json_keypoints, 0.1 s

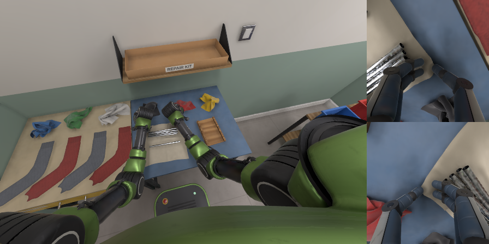R 586 -96 797, -1 1 -100, -71 70 2, 17, tips 0 -17 145, 12 16 146, -12 16 146. L 592 137 798, -1 -1 -100, 71 71 -2, 15, tips 0 17 145, 12 -16 147, -12 -15 147. Base. Camera 100 -16 1604, 51 -12 -85, -23 -97 0
{"right": {"points": [587.7, -97.3, 917.2, 599.0, -108.6, 796.9, 573.1, -82.8, 797.6], "thumb": [0.0, -17.4, 145.1], "index": [11.5, 16.2, 146.4], "middle": [-11.5, 16.3, 146.4]}, "left": {"points": [593.3, 138.2, 917.5, 604.3, 148.9, 797.3, 579.7, 124.2, 797.9], "thumb": [0.0, 16.6, 145.4], "index": [11.5, -15.9, 146.6], "middle": [-11.5, -14.8, 146.9]}, "base": [0.0, 0.0, 0.000]}

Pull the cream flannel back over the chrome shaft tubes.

{"right": {"points": [585.5, -94.4, 916.5, 593.8, -103.0, 796.2, 573.1, -82.5, 796.8], "thumb": [0.0, -14.3, 145.1], "index": [11.5, 11.2, 146.4], "middle": [-11.5, 12.3, 146.4]}, "left": {"points": [590.6, 135.1, 916.8, 598.0, 142.4, 796.5, 580.0, 124.4, 797.0], "thumb": [0.0, 11.6, 145.4], "index": [11.5, -10.9, 146.6], "middle": [-11.5, -8.8, 146.9]}, "base": [0.1, 0.0, 0.000]}
